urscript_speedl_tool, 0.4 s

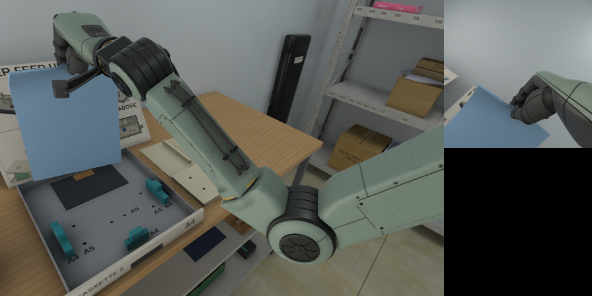R -297 172 529, -54 64 54, -46 -76 45, 0, tips 19 44 150, 31 61 151, 8 63 151, -14 52 67. Camera 507, 6 55 84, 99 -12 0

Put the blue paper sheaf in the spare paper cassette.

speedl(in_tool([0.026, -0.018, 0.018, 0.00, 0.00, 0.00]), a=5)
rq_move(255)
set_thumb([0.000, 0.000, 0.000])
set_index([0.000, 0.000, 0.000])
set_middle([0.000, 0.000, 0.000])
set_ring([0.000, 0.000, 0.000])
